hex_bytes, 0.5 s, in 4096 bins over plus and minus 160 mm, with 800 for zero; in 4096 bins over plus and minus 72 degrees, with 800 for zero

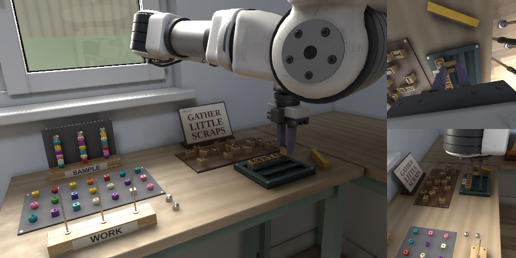R 244 279 745, 0 100 1, 44 1 -90, 25. Base. Camera 336, -2 27 96, 100 6 0

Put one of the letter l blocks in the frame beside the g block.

8138678AB800800800DFE800800800
